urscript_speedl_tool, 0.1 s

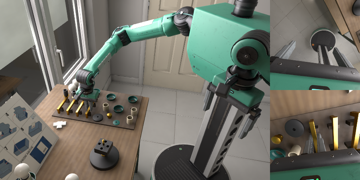R -225 794 871, 0 100 0, -98 0 20, 11. L 259 397 407, 0 100 0, -54 0 84, 110. Base. Camera 840, 2 60 80, 100 -4 0

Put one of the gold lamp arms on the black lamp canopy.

speedl(in_tool([0.007, -0.005, -0.058, -0.03, -0.02, -0.09]), a=5) # right
rq_move(255) # right
speedl(in_tool([0.000, 0.000, 0.000, 0.00, 0.00, 0.00]), a=5) # left
rq_move(0) # left
set_base([0.000, 0.000, 0.00])
